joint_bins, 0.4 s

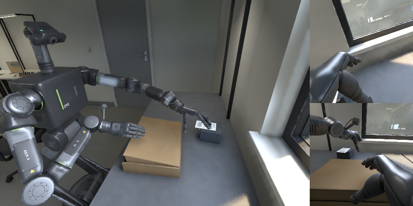R joints 29 29 -60 132 -16 -73 96, 422 -7 123, 44 54 -71, 90 -27 35, 91, tips 14 0 126, 21 106 124, 4 107 126, -12 107 121, -28 105 102. L joints 76 14 -77 51 52 -23 48, 746 8 142, 32 -46 -82, -91 8 -40, 96, tips 16 20 120, 21 -105 125, 4 -106 126, -13 -107 122, -27 -102 103. Torso joints 288. Base. Camera 684 -626 611, -20 87 -45, 98 19 -7

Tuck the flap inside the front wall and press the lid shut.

133 124 130 130 141 116 120 255 128 125 128 128 128 128 128 128 128 128 128 128 128 128 128 130 128 129 129 130 125 127 255 128 127 129 128 128 128 128 128 128 128 128 128 128 128 128 128 128 128 128
